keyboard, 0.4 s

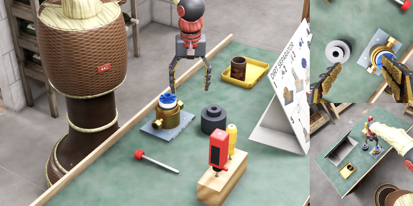R 84 933 1402, -1 100 0, -100 -1 1, 93. Camera 1102, -2 58 81, 100 3 0

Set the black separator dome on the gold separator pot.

> d63 f45 s11 q4 z13
